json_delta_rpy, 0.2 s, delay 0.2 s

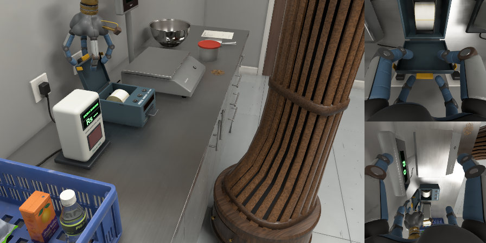R 527 -427 453, 0 0 -100, 0 100 0, 195, tips 0 -110 179, 109 0 179, 0 109 179, -109 0 179. L 812 -273 220, 11 -12 -99, 1 99 -12, 89, tips 0 54 179, 54 0 179, 0 -54 179, -55 0 179. Camera 1043 858 670, -41 -73 -55, -88 48 2

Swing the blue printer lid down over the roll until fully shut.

{"right": {"position": {"x": -0.3, "y": -0.5, "z": 0.0}}, "left": {"position": {"x": -15.2, "y": 14.3, "z": 6.9}, "rotation": {"roll": 1.0, "pitch": 0.4, "yaw": -0.1}, "grip": 0.46}}
